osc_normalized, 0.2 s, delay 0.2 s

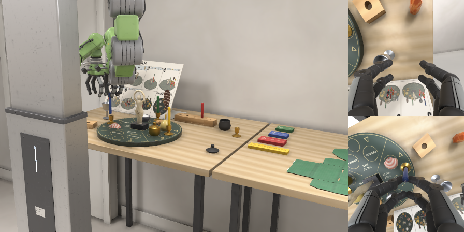R 385 103 158, 0 0 -100, 34 94 0, 7, tips 18 -12 146, 18 11 146, -18 7 144, -18 -6 144. L 492 291 121, 0 -1 -100, 17 98 -1, 57, tips 18 37 146, 18 -37 147, -18 -37 146, -18 37 146. Base. Camera -1071 -1048 563, 84 48 -27, 50 -87 1

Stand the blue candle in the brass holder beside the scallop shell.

[0.021, -0.012, 0.001, 0.000, 0.000, 0.000, 1.00, 0.000, 0.000, 0.000, 0.000, 0.000, 0.000, 0.000, 0.000, 0.000, 0.000, 0.000, 0.000, 0.000, 0.000, 0.000, 0.000, 0.000, 0.000, 0.09, 0.000, 0.000, 0.000, 0.000, 0.000, 0.000, 0.000, 0.000, 0.000, 0.000, 0.000, 0.000, 0.000, 0.000, 0.000]
